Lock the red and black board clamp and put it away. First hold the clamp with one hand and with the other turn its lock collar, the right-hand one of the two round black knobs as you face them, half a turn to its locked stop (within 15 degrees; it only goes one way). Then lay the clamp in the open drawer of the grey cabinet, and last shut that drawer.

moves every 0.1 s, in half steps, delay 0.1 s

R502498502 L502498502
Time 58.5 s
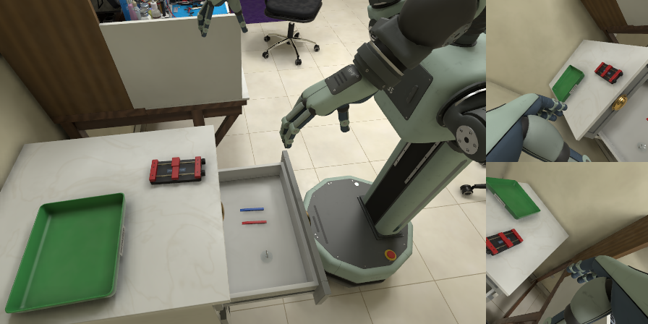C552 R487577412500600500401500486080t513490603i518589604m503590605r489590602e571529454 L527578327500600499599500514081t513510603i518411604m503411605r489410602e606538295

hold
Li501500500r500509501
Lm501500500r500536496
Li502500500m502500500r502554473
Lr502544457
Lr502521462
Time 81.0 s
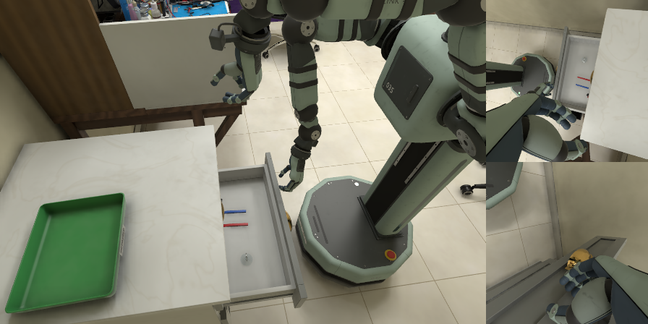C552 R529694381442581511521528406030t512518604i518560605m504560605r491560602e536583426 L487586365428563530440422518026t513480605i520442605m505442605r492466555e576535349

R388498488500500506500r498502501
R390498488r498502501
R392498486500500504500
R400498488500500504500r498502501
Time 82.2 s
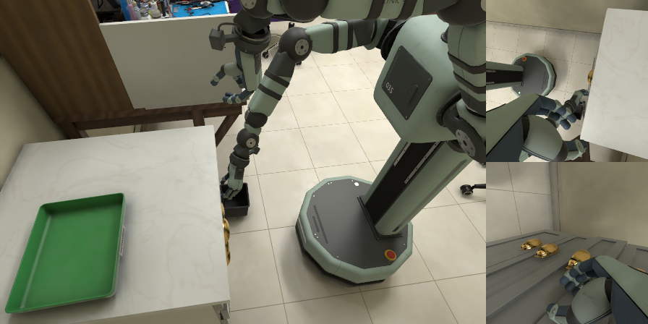C552 R480694375436576509522529407030t512518604i518561605m504561605r488562603e535595426 L487586365428563530440422518026t513480605i520442605m505442605r492466555e577535349

R536486505r501499500e498476510
R560476507r501498499e498456516
R574474509
R572476509
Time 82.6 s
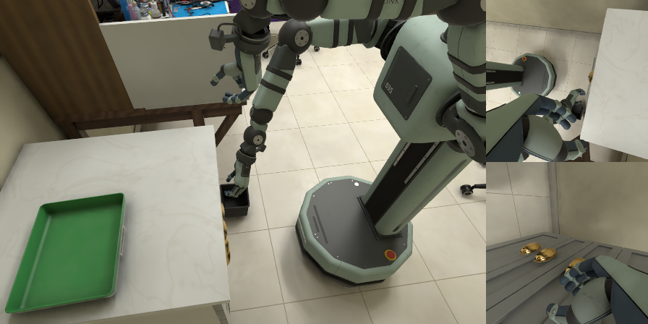C552 R488691376436576509521529407030t512518604i518561605m504561605r489562602e534590428 L487586365428563530440422518026t513480605i520442605m505442605r492466555e577534349

R562480509
R536486505
R514494502
hold
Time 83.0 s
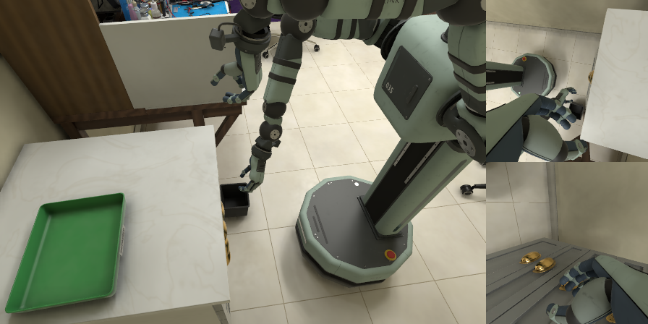C552 R498688377436576509521529407030t512518604i518561605m504561605r489561602e535582429 L488586365428563530440422518026t513480605i520442605m505442605r492466555e577534349

hold
hold
hold
hold
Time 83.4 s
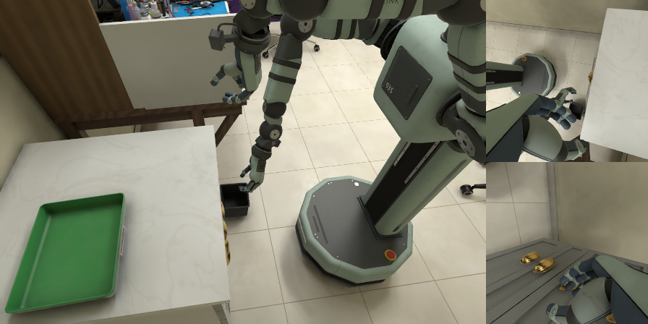C552 R498688377436576509521529407030t512518604i518561605m504561605r489561602e535581429 L487586365428563530440422518026t513480605i520442605m505442605r492466555e577534349

hold
hold
hold
hold
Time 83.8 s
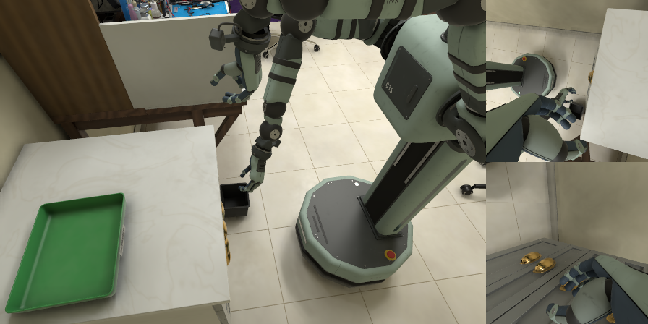C552 R498688377436576509521529407030t512518604i518561605m504561605r489561602e535582429 L487586365428563530440422518026t513480605i520442605m505442605r492466555e577534349

done
